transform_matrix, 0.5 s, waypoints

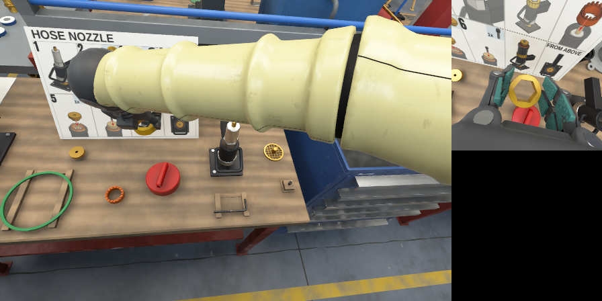R 797 -217 157, 44 -10 -89, -21 -98 1, 57. Camera 402 -284 599, 50 -22 -84, -24 -96 11
matrix: 0.874 -0.212 0.437 0.797 -0.187 -0.977 -0.101 -0.217 0.449 0.007 -0.894 0.157; gripper: 0.057

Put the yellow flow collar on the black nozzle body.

matrix: 0.868 -0.250 0.428 0.741 -0.217 -0.968 -0.126 -0.391 0.446 0.016 -0.895 0.252; gripper: 0.047
